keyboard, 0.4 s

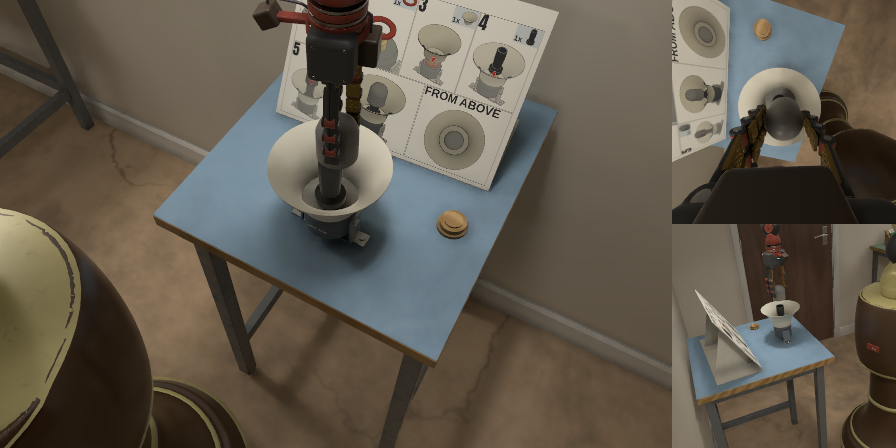R 7 561 528, 1 100 0, -21 0 -98, 56. Camera 795, 1 83 56, 100 -1 0

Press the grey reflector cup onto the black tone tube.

> a4 f33 w7 q2 x24
